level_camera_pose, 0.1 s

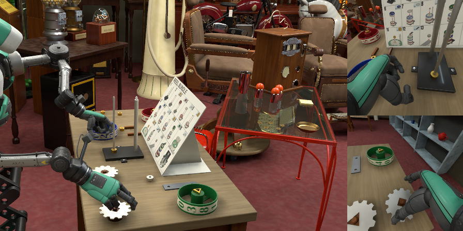R -135 673 1052, 23 87 44, 92 -4 -40, 96, tips 15 -10 123, 24 102 125, 6 104 125, -10 40 66, -21 39 60. L -256 690 1540, 34 88 -32, -74 4 -67, 20, tips 16 -23 106, 17 -70 107, 6 -44 74, -10 -40 66, -21 -39 59. Base. Camera 736, 2 35 94, 100 -5 0
R466668513523587544592496460096t500500500i500500500m500500500r500500500l500500500 L436672635534588468426504433020t500500500i500500500m500500500r500500500l500500500 B500500500

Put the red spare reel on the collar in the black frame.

Rt500499500i500502500 Lt500500501i500500501l500500499
